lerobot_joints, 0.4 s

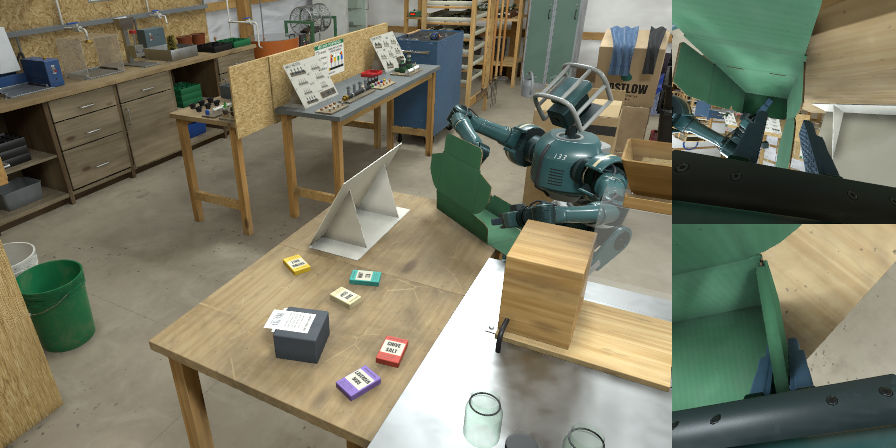R joints 117 24 -107 104 -97 75 -100, 508 -59 827, 50 -2 -87, 2 -100 4, 11. L joints 96 48 -83 48 -34 98 -85, 556 291 904, -3 -87 -49, 100 -7 6, 38. Torso joints 148. Base. Camera 1579 1504 1696, -31 -83 -46, -93 37 -4
{"right_j1.pos": 117.5, "right_j2.pos": 23.6, "right_j3.pos": -106.8, "right_j4.pos": 104.3, "right_j5.pos": -96.7, "right_j6.pos": 74.8, "right_j7.pos": -100.1, "right_grip.pos": 10, "left_j1.pos": 95.7, "left_j2.pos": 48.5, "left_j3.pos": -82.5, "left_j4.pos": 47.9, "left_j5.pos": -33.7, "left_j6.pos": 97.7, "left_j7.pos": -85.4, "left_grip.pos": 35, "t1.pos": 148.0, "forward.pos": 0.0, "left.pos": 0.0, "turn_left.pos": 0.0}

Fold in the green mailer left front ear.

{"right_j1.pos": 116.4, "right_j2.pos": 23.2, "right_j3.pos": -108.6, "right_j4.pos": 105.0, "right_j5.pos": -99.5, "right_j6.pos": 73.8, "right_j7.pos": -98.6, "right_grip.pos": 9, "left_j1.pos": 92.4, "left_j2.pos": 43.2, "left_j3.pos": -85.7, "left_j4.pos": 45.1, "left_j5.pos": -30.3, "left_j6.pos": 92.9, "left_j7.pos": -81.6, "left_grip.pos": 35, "t1.pos": 146.7, "forward.pos": 0.1, "left.pos": -0.1, "turn_left.pos": 0.0}
